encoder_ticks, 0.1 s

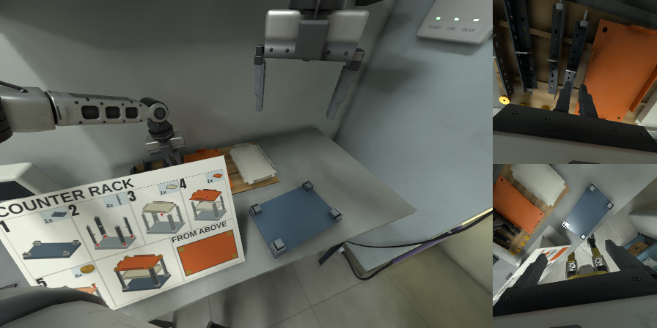R joints 123 12 -93 82 -58 98 -108, 403 2 386, 0 0 -100, 0 -100 0, 110. L joints 99 56 -122 81 100 -67 54, 486 377 89, 0 0 -100, 53 -85 0, 16. Torso joints 473. Base. Camera 120 19 510, 70 17 -69, 23 -97 0
3447,2181,986,2985,1384,3158,817,110,3177,2683,666,2970,3181,1281,2662,16,473,0,0,2048

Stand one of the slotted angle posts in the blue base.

3447,2181,986,2984,1384,3158,817,110,3158,2679,666,2961,3178,1296,2658,16,473,0,0,2048
